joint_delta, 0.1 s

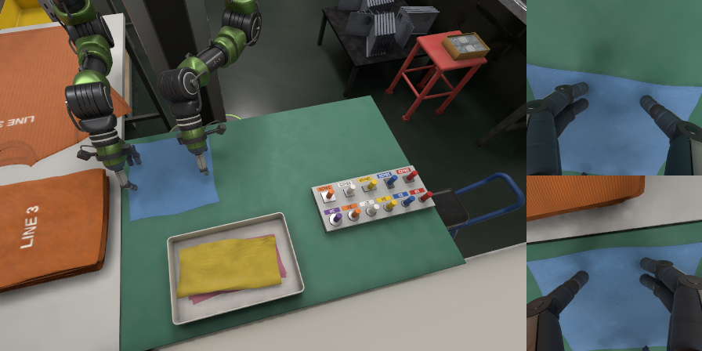R joints -8 -15 120 -7 -66 -169, 428 -184 35, 0 0 -100, -100 4 0, 65, tips 0 -42 146, 12 41 147, -12 40 147. L joints -36 -5 111 -24 -74 -142, 427 19 34, 0 0 -100, 100 3 0, 66, tips 0 42 146, 12 -40 146, -12 -41 147. Torso joints 636. Base. Camera 861 95 707, -45 11 -89, 24 97 0

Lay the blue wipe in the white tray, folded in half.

R500498489499513502501t500500500i500500500m500500500 L501497490499513505501t500500500i500500500m500500500 B500500500
